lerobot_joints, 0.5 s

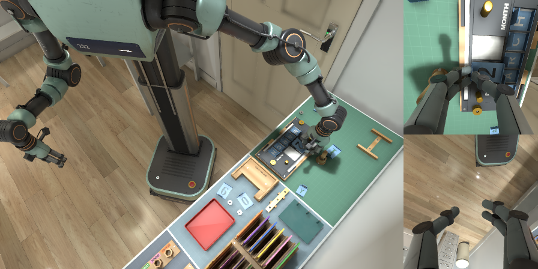R joints -5 11 114 12 -109 -85, 381 -279 203, 0 0 -100, 0 100 0, 41, tips 0 -30 145, 12 28 147, -12 28 147. L joints -34 55 40 105 -49 -15, 64 685 49, 3 -12 -99, -58 -81 8, 0, tips 0 9 145, 12 -7 147, -12 -6 147. Torso joints 910. Base. Camera 621 456 1069, -46 -20 -87, -23 97 -10
{"right_j1.pos": -5.0, "right_j2.pos": 11.2, "right_j3.pos": 114.1, "right_j4.pos": 11.7, "right_j5.pos": -108.7, "right_j6.pos": -85.2, "right_grip.pos": 32, "right_thumb_x.pos": 0.0, "right_thumb_y.pos": -29.5, "right_thumb_z.pos": 145.5, "right_index_x.pos": 11.5, "right_index_y.pos": 28.3, "right_index_z.pos": 146.6, "right_middle_x.pos": -11.5, "right_middle_y.pos": 28.3, "right_middle_z.pos": 146.6, "left_j1.pos": -33.7, "left_j2.pos": 54.5, "left_j3.pos": 39.9, "left_j4.pos": 105.4, "left_j5.pos": -49.0, "left_j6.pos": -14.7, "left_grip.pos": 0, "left_thumb_x.pos": 0.0, "left_thumb_y.pos": 8.9, "left_thumb_z.pos": 145.4, "left_index_x.pos": 11.5, "left_index_y.pos": -6.8, "left_index_z.pos": 147.5, "left_middle_x.pos": -11.5, "left_middle_y.pos": -6.0, "left_middle_z.pos": 146.8, "t1.pos": 910.5, "forward.pos": 0.0, "left.pos": 0.0, "turn_left.pos": 0.0}

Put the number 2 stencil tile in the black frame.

{"right_j1.pos": -4.9, "right_j2.pos": 11.1, "right_j3.pos": 114.1, "right_j4.pos": 11.7, "right_j5.pos": -108.7, "right_j6.pos": -85.2, "right_grip.pos": 33, "right_thumb_x.pos": 0.0, "right_thumb_y.pos": -29.5, "right_thumb_z.pos": 145.5, "right_index_x.pos": 11.5, "right_index_y.pos": 28.5, "right_index_z.pos": 147.0, "right_middle_x.pos": -11.5, "right_middle_y.pos": 28.5, "right_middle_z.pos": 147.0, "left_j1.pos": -46.8, "left_j2.pos": 56.1, "left_j3.pos": 57.5, "left_j4.pos": 96.5, "left_j5.pos": -30.6, "left_j6.pos": 3.9, "left_grip.pos": 0, "left_thumb_x.pos": 0.0, "left_thumb_y.pos": 4.5, "left_thumb_z.pos": 143.7, "left_index_x.pos": 11.5, "left_index_y.pos": -3.6, "left_index_z.pos": 146.4, "left_middle_x.pos": -11.5, "left_middle_y.pos": -1.8, "left_middle_z.pos": 145.2, "t1.pos": 910.4, "forward.pos": -0.1, "left.pos": 0.2, "turn_left.pos": 0.0}
